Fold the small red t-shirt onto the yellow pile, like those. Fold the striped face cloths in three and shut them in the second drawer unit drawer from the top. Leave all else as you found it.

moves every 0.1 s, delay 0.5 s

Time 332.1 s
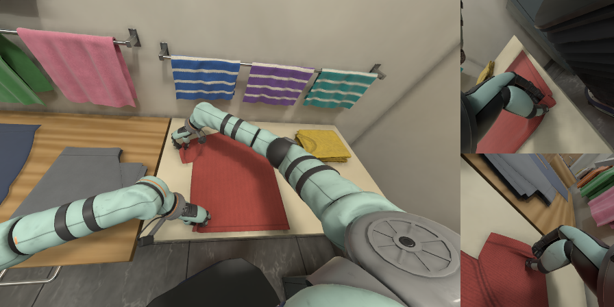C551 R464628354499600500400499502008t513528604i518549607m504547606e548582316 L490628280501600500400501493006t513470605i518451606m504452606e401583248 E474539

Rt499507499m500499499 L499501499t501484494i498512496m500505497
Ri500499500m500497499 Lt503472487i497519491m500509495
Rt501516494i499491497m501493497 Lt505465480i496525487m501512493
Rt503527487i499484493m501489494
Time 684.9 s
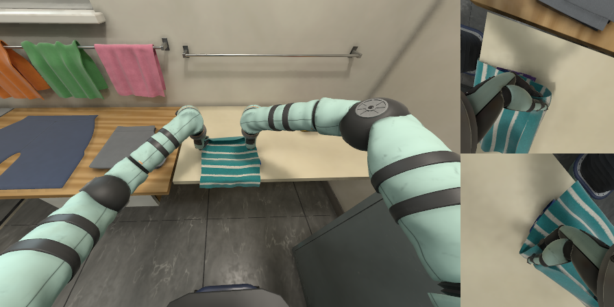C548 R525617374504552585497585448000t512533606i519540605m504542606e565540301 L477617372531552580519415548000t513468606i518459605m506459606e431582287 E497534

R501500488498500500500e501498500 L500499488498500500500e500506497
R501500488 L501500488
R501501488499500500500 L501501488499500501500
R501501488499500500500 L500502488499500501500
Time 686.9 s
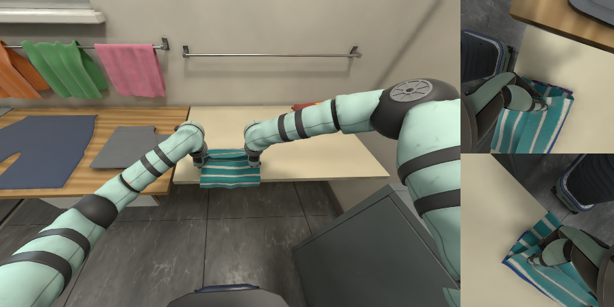C548 R526621354504559581497581441000t512533606i519540605m504542606e571533299 L478620352529559575522419555000t513468606i518459605m506459606e423590281 E497534

R500496500497500501500t501491499i499513501m500511500 L500496499497500501500t500508498i499487501m499488500
R500496499497500501500t501489500i499516501m500513501 L500496499497500501500t500510499i500484501m499487500
R500496499496500500500i499512500 L500496500497500501500t500511500i500489500m499490501
R500496499496500500500i500505500m500504500 L500496499497501501500t500505500i500496499
R500496499497500500500t500499500i500500499 L500496499497501501500i500501499m500499500
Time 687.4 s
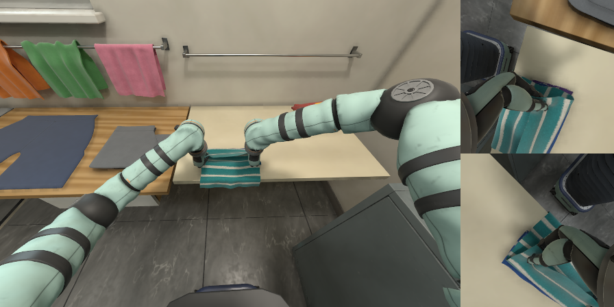C548 R526620354504561579497579439000t512533605i519541605m503543605e571533299 L478620352529561574522421557000t513467606i518458605m505458605e424589282 E497534

Ri500499500
Ri500499500
hold
hold
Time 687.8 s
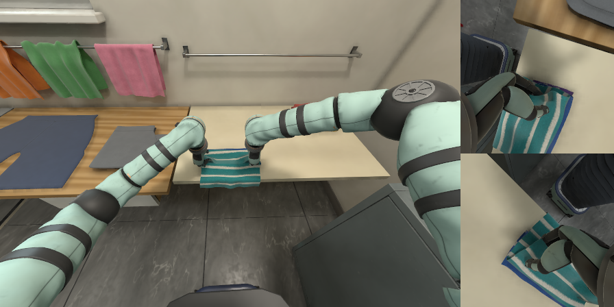C548 R526619354503566575497575434020t512524605i517556605m503556606e571533299 L478619352528565571524424560020t512477605i518443606m503445605e425587283 E497534

R501498497 L500497496500499500500
R501497495500499500500 L500496494
R501495492 L500495492500499501500
R501494489500498500500 L500495490500498501500
R501494489 L500494489500498500500
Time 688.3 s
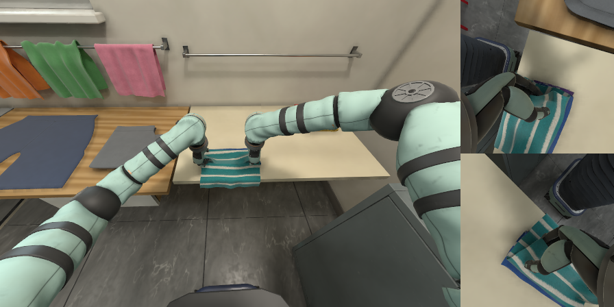C548 R526619354503567574497574433020t513523605i517555605m503556605e572533299 L478619352528566569524425562020t513477604i518445605m503445605e426586284 E497534

R501495489500498500500e500494499 L501494489500498500500
R501495489e499494499 L501495489500498500500
R500495490500498500500e502495498 L500495489499498500500
R501495491e502498499 L500495491
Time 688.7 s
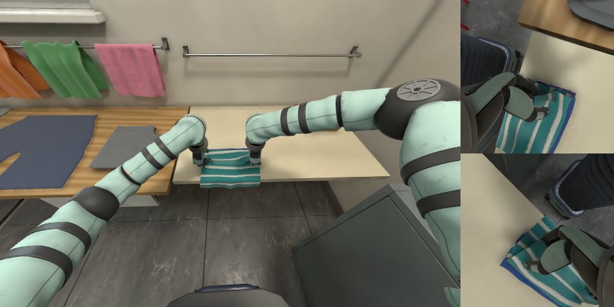C548 R527618351502567574498574433020t513523605i518555605m503556605e573532298 L478618349526567570524426562020t513477604i518445605m503445605e424586283 E497534

R501497493e502501500 L500497493500499500500
hold
R500498499 L500498499
hold
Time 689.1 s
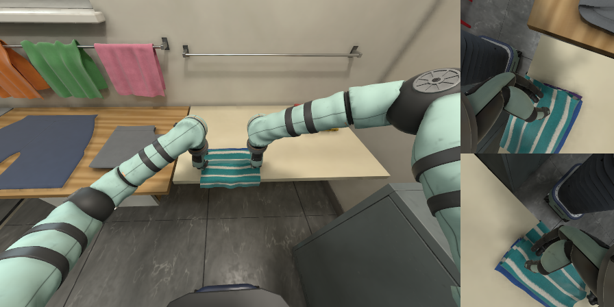C548 R527616347500567574500574433020t513523605i518555605m503556605e575528297 L478616345524567571522425563020t513477604i518445605m503445605e422586283 E497534

hold
R500498494502498499500t500497500i500503500m500502500 L500498494501498500500t500503500i500497500m500497500
R501499490503497500500t500492500i500508500m500508500 L500499489503497499500t500508500i500491500m500491500
R502500485505496501500t500487500i500513500m500513500 L500500484505495499500t500514500i500486500m500486500
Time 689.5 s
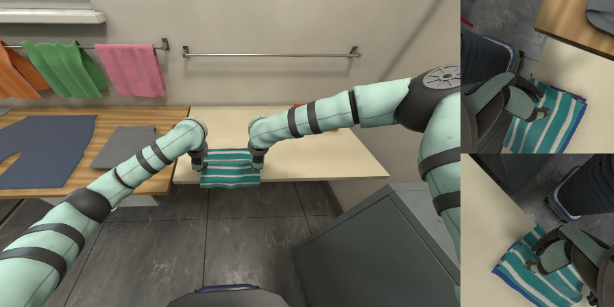C548 R527615345499567574500574433020t513523605i518555605m503556605e575527297 L478615343523567571521426563020t513477604i518445605m503445605e421586283 E497534

R502501480507495500500t500483500i500516500m500516500 L501500480506493499500t500517500i500483500m500484500e495512490
R502501478507494500500t500485500i500514500m500514500 L502501479507492499500t500514500i500486500m500486500
R502502479507494501500i500509500 L502502479507492498500t500509500i500492500
R502504480508494501500 L501503480507492498500
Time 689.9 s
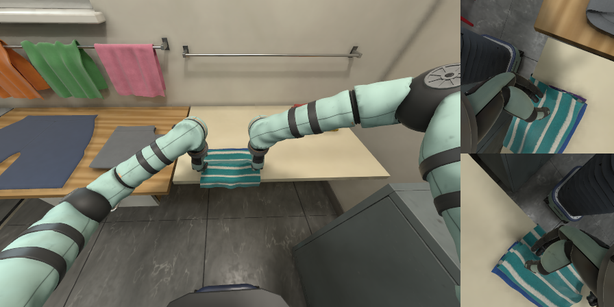C548 R527615344498566575502575434022t512522605i518557605m503557605e576526296 L478615341522566572520425563023t513479604i518443605m503443605e420587282 E497534

R502504480508493500500 L501505480508492498500
R502505480509495501500 L501507480509495499500
R502508480510498502500 L501507481510498499500
R501510481511500502500 L501509482511499499500
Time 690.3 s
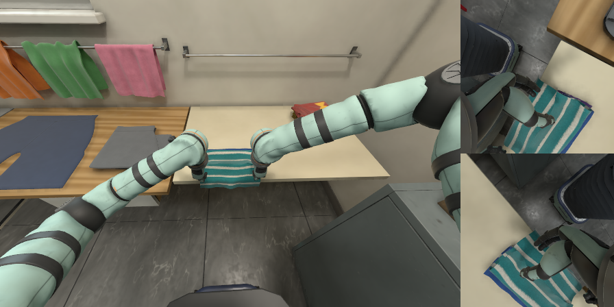C548 R528616336491558581506582443058t512504605i518575606m503575605e580525295 L478616334515558580512418557058t512496605i518424605m503425605e417592278 E497534

R500511483511500502500 L501511483511499499500
R500513484511500502500 L500513485511500499500
R501515486511500502500 L500515486511500499500
R500516490511500502500 L501516490511500499500
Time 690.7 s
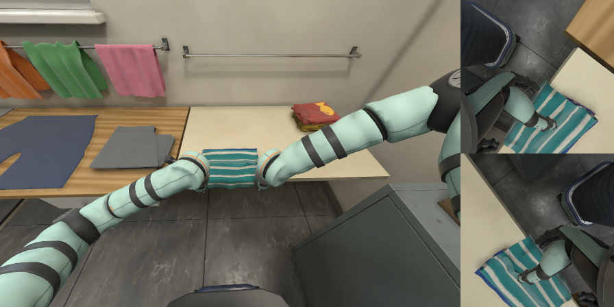C548 R528618328484546587509589455063t512501605i518577606m503577605e583529295 L479619326509546588505411546063t513499605i518423605m503423605e414598272 E497534

R500516494512500502500 L501516494512500499500
R500517497513500502500 L499516497513500499500
R500517499512500503500 L499516499512500499500
R501513500510500502500 L500513501510500499500
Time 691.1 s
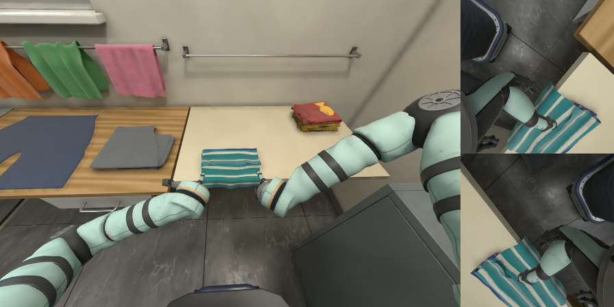C548 R529624321483530594506595470063t512501605i518577606m503577605e584541297 L479624319509531595503405531063t513499605i518423605m503423605e411604264 E497534

R501509501507500501500 L500509501507501499500
R500505500 L500504500504501500500
R500501499501500500500
hold
